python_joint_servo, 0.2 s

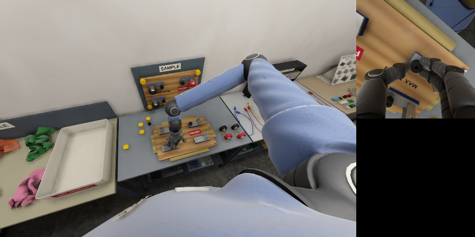R joints 81 29 -114 123 -70 -23 57, 510 -87 64, 1 0 -100, -57 82 -1, 16, tips 0 -21 176, 15 18 177, -15 18 178. Torso joints 858. Camera 131 -22 866, 60 -13 -79, -22 -98 0
arm.servo_j([1.415, 0.512, -1.993, 2.150, -1.221, -0.396, 0.995])
arm.gripper.move(0.016)
arm.move_thumb(0.000, -0.021, 0.176)
arm.move_index(0.015, 0.018, 0.177)
arm.move_middle(-0.015, 0.018, 0.178)
torso.move(0.858)

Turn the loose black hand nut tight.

arm.servo_j([1.398, 0.518, -1.971, 2.149, -1.243, -0.399, 1.404])
arm.gripper.move(0.002)
arm.move_thumb(0.000, -0.005, 0.169)
arm.move_index(0.015, 0.007, 0.173)
arm.move_middle(-0.015, 0.006, 0.174)
